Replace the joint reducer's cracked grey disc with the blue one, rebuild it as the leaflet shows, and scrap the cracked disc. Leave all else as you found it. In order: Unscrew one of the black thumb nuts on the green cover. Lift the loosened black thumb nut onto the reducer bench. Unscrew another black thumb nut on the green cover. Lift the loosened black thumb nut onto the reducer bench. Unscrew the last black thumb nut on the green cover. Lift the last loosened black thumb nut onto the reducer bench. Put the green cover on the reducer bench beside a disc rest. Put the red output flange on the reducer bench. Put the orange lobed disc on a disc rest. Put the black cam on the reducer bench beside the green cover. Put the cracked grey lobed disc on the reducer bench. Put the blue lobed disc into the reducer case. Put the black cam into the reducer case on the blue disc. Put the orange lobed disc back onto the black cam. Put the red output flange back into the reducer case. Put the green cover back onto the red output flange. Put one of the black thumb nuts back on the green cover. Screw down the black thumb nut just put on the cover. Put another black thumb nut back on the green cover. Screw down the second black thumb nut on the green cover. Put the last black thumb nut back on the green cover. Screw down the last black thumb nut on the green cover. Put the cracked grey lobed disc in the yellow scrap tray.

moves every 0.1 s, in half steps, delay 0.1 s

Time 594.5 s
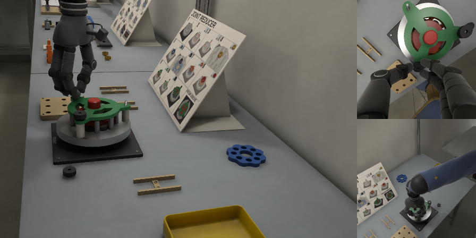C525 R439582470500600501475501403016t500481677i515519678m485519678e398464370

R496496500499404498500
R496496500500406500500
R497496499500406500500
R497496499500406500500
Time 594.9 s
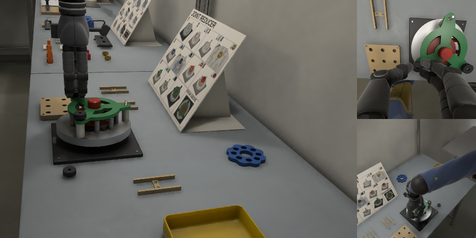C525 R439582470501600500546500411016t500481677i515519678m485518678e396462372

R497496499500406500500
R497496499502406499500
R497496499502406499500
R497496499500408500500t500509497i500492498m500494498
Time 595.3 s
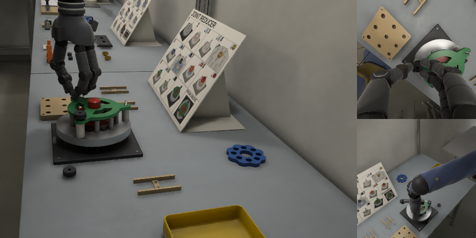C525 R439582469501600501593500464016t500481677i515519678m485518678e395461371

R498496501500438500500t500504499i500497499m500498499e506508495
R498496501500478500500t500499500i500501500m500501500e518522486
Rt500498500i500502500m500502500
Rt500497500i500503500m500503500
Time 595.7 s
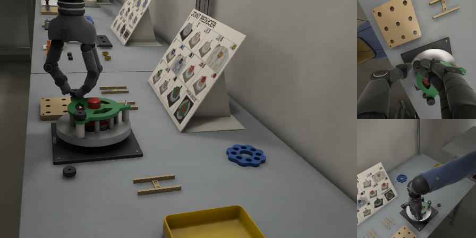C525 R439582469500600501600500491019t500478677i515520678m485520678e396463370

Rt500497500i500504500m500504500
Rt500496500m500504500
hold
R498498501500504500500
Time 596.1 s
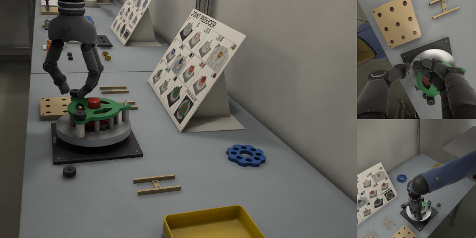C525 R439582469500600501600500491027t500474677i515524679m485524678e396463371

R498498501500532500500
R498496501500570500500
R499496503499590498500
R497498504499596498500
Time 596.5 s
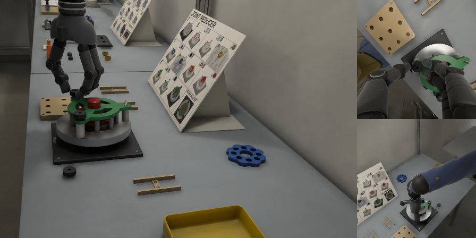C525 R439582470501600501586500449028t500474677i515524679m485524678e397463370

R497498504500596500500
R498496501500594500500
R500496500500594500500e513516491
R499498503500596500500
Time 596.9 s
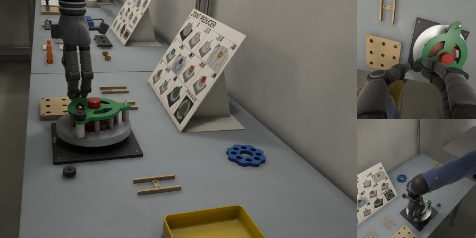C525 R439582470501600501530500405028t500474677i515524679m485524678e399465370

R501498502500594500500
R500498500500594500500
R497498499500594500500
R497498499500594500500
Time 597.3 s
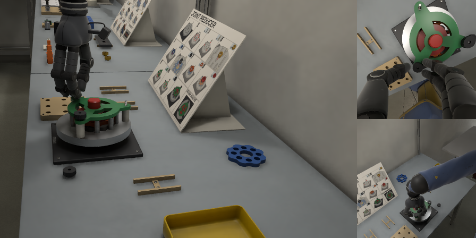C525 R440582470500600501459501409028t500474677i515524679m485524678e400467369

R500496500500594500500
R500496500500596500500
R497498499498594501500
R496498497498594501500
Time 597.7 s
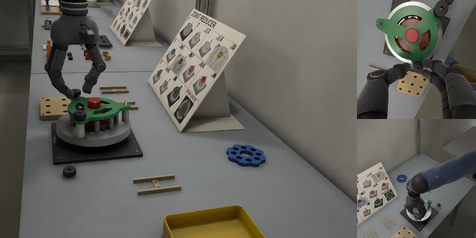C525 R440582470500600501409500460028t500474677i515524679m485524678e401468368

R499498498499594498500e511518490
R497498499499592498500
R496498497500594500500
R496496497500594500500
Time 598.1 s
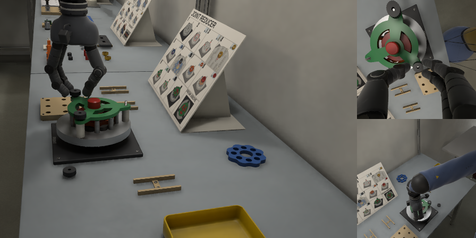C525 R440582469501600501405500530028t500474677i515524679m485524678e403471367

R495498498500594500500
R496498500500594500500
R496498500500594500500
R496498500500594500500
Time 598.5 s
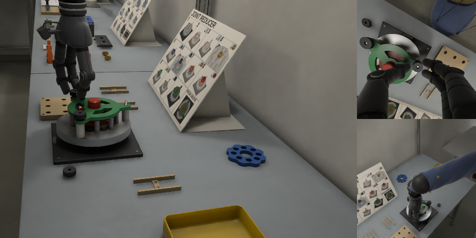C525 R440582469501600501449500586028t500474677i515524679m485524678e403472366

R496498500500594500500
R496496500500594500500
R496496500500594500500e511516490
R494498501500594500500
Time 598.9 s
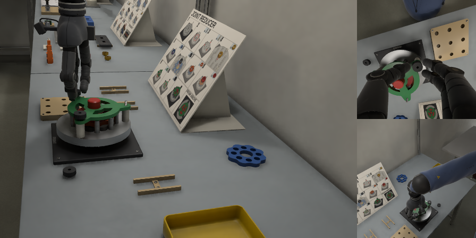C525 R439582468501600501519499598028t500474677i515524679m485524678e404473365

R494498501500592500500
R495496503500592500500t500504500i500496500m500497500
R496496502500590500500t500507500i500494500m500495500
R496498502500592500500i500494500m500495500
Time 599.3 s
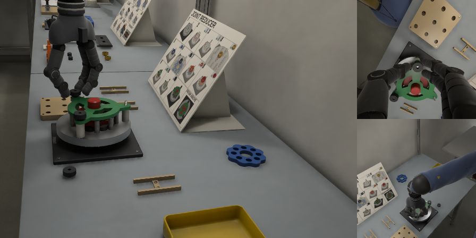C525 R439582469501600500578499562023t500477677i515521679m485522678e405474365

R496498502500572500500t500507500i500494500m500495500
R496498502502536499500t500502499i500499499m500495500
R498498501502490499500t500504499i500497499m500499500e487492498
R499498498500444500500t500507497i500495498m500497498e474472507
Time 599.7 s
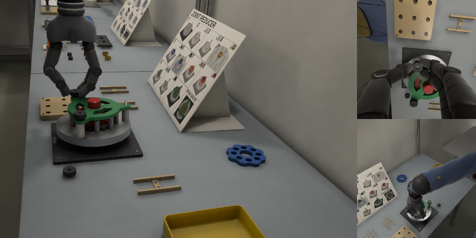C525 R439582469501600501592499539018t500479678i515519679m485519679e404473365

R497496499500416500500t500511496i500492498m500495498
R499498498500408500500t500511496i500491497m500494498
R502496499500408500500t500512496i500491497m500493498
R500496500500410500500
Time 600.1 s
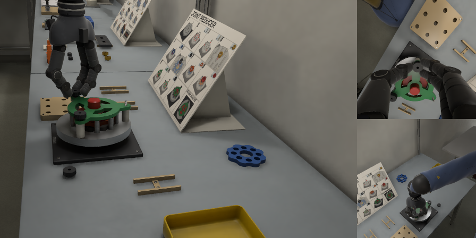C525 R439582469500600501549499587016t500480677i515518678m485518678e401470367

R500496500499408498500e503508494
R500496500501406497500
R501496502500408500500m500493497e506510495
R501496502500408500500
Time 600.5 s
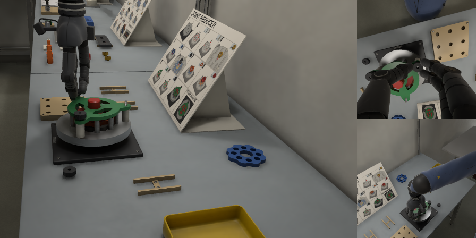C525 R439582468501600501480499598015t500481677i515518678m485519678e402471366

R501496502500406500500
R499496503499404498500
R500496504499404498500
R500496504500404500500
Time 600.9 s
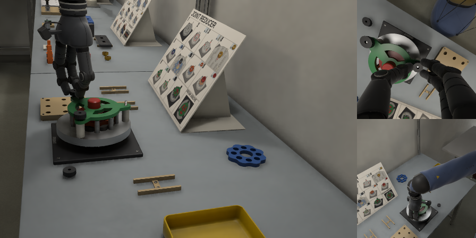C525 R440582469500600501420500560015t500481677i515518678m485519678e401469368

R499496503500406500500
R497496504502406499500
R497496504502406499500
R497496504500404500500
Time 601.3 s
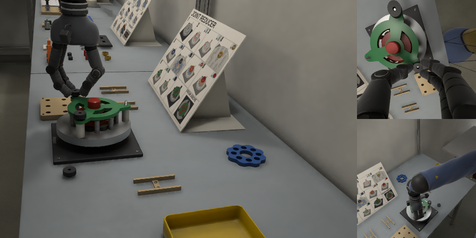C525 R440582469500600501400500492015t500481677i515518679m485519678e400467369

R496496505499404498500
R495496503501406497500
R496496502502406499500
R496496502500404500500
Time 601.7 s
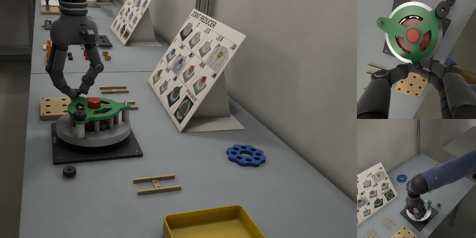C525 R440582470501600501431501427015t500481677i515518678m485519678e398465370

R495496503500406500500
R494496501500406500500
R496496500500404500500
R496496500500406500500
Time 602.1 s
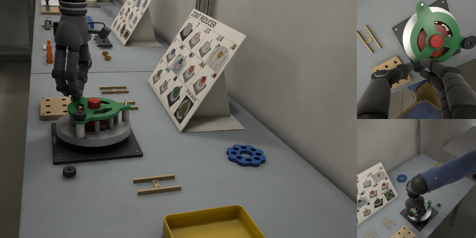C525 R439582470500600500497500400015t500481677i515518678m485519678e397463372

R496496500500404500500
R496496500500406500500
R496496497502406499500
R496496497502406499500
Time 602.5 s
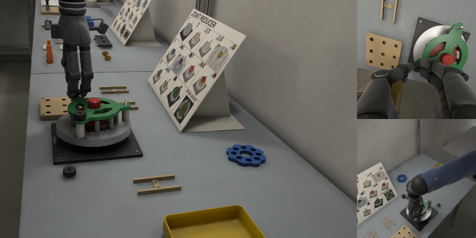C525 R439582470500600501564500423015t500481677i515518678m485519678e395461372

R496496497500404500500
R499494498500404500500
R499494498500412500500t500508497i500493498m500494499
R499496498499448498500t500503499i500498499m500498499e507510492
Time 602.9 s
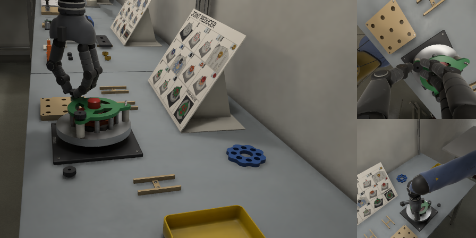C525 R439582469500600501599500483015t500481677i515518678m485519678e393460372

Rt500499500i500501500m500501500e518520486
Rt500498500i500502500m500503500
R498496501t500498500i500504500m500504500
Rt500497499i500505500m500505500
